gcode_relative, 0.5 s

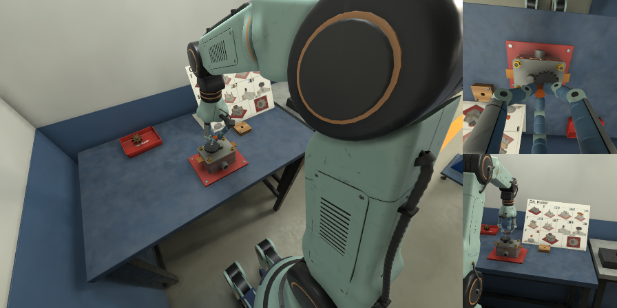R 436 -18 151, 0 0 -100, 43 90 0, 13, tips 0 -14 147, 12 7 147, -14 8 147. Camera 47 168 554, 55 -36 -76, -55 -84 0

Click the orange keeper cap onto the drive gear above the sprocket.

G91 G1 X3.9 Y12.1 Z-7.3 A0.0 B0.0 C0.0 S0.4
